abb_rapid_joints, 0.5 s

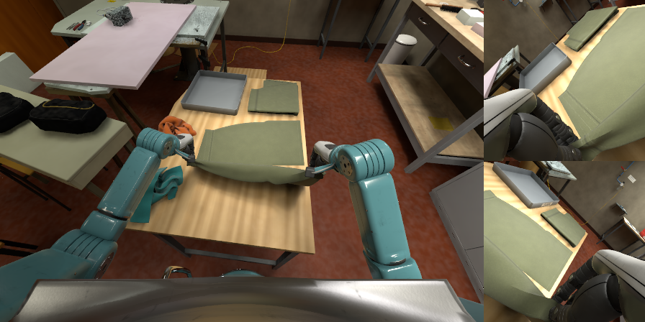R joints 9 13 -11 128 2 -94 20, 425 -217 940, 0 0 -100, 100 -8 0, 0, tips 15 37 124, 21 51 126, 2 50 125. L joints 24 15 -21 89 13 -67 14, 537 191 851, -1 0 -100, -99 13 1, 1, tips 15 -33 125, 22 -49 125, 6 -51 125. Torso joints 378. Base. Head 0 55. Camera 118 0 1423, 57 0 -82, 0 -100 0
T_ROB_R: MoveAbsJ [8.6,12.7,-11.2,127.7,2.0,-94.0,20.0], vmax, fine, tool0;
T_ROB_R: g_MoveTo 0.0;
T_ROB_R: Set_thumb [14.9,37.3,124.5];
T_ROB_R: Set_index [21.0,51.3,125.7];
T_ROB_R: Set_middle [1.7,50.1,124.9];
T_ROB_L: MoveAbsJ [24.4,15.2,-21.3,89.4,12.9,-67.0,14.1], vmax, fine, tool0;
T_ROB_L: g_MoveTo 1.4;
T_ROB_L: Set_thumb [15.5,-33.5,125.3];
T_ROB_L: Set_index [21.7,-48.8,125.2];
T_ROB_L: Set_middle [6.0,-51.1,125.3];
Set_torso [377.9];
Set_base [0.0,0.0,0.0];
Set_head [0.0,55.0];

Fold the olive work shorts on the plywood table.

T_ROB_R: MoveAbsJ [23.5,13.8,-12.4,113.5,5.5,-94.0,21.6], vmax, fine, tool0;
T_ROB_R: Set_thumb [19.4,72.0,107.1];
T_ROB_R: Set_index [18.8,28.4,113.8];
T_ROB_R: Set_middle [4.8,39.4,118.7];
T_ROB_L: MoveAbsJ [32.5,12.5,-21.8,79.6,13.8,-65.7,12.2], vmax, fine, tool0;
T_ROB_L: g_MoveTo 0.0;
T_ROB_L: Set_thumb [19.3,-71.3,107.5];
T_ROB_L: Set_index [17.9,-26.6,113.1];
T_ROB_L: Set_middle [5.2,-40.6,119.7];
Set_base [-0.1,-0.1,0.0];
Set_head [-0.1,55.0];
